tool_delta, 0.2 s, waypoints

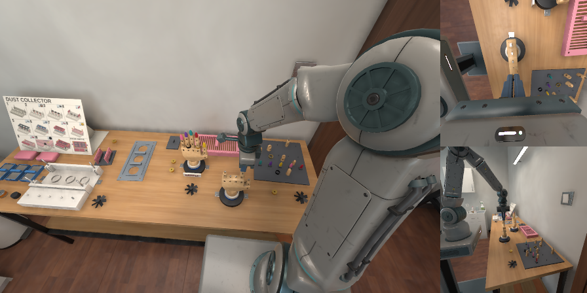R 87 553 385, -1 100 0, 8 0 100, 3. Base. Camera 785, 0 75 66, 100 0 0

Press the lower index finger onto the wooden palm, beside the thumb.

R500501505500500500497 B500500500
